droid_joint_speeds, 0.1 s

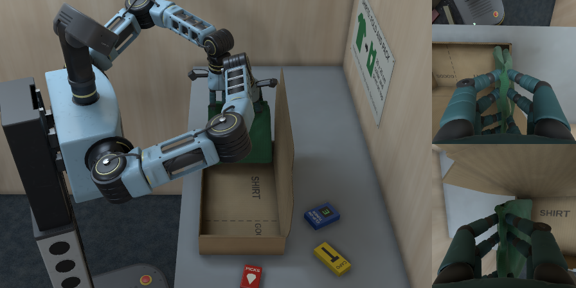R joints 106 13 -97 84 -92 66 7, 553 63 244, 39 25 -89, -32 -87 -39, 2, tips 18 -11 129, 19 8 128, -19 9 129, -19 -10 129. L joints 116 34 -104 102 -69 87 135, 448 101 245, 0 0 -100, 35 94 0, 3, tips 19 10 128, 19 -8 128, -19 -10 128, -19 11 128. Torso joints 685. Base. Camera 6 -1123 1222, 25 71 -66, 94 -34 -1

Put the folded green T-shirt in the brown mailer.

[-0.09, 0.04, -0.06, 0.08, -0.10, -0.12, 0.07, 1.00, 0.000, 0.000, 0.000, 0.000, 0.000, 0.000, 0.000, 0.000, 0.000, 0.000, 0.000, 0.000, -0.08, 0.00, -0.05, 0.06, -0.09, -0.10, 0.05, 1.00, 0.000, 0.000, 0.000, 0.000, 0.000, 0.000, 0.000, 0.000, 0.000, 0.000, 0.000, 0.000, 0.000, 0.000, 0.000, 0.00]
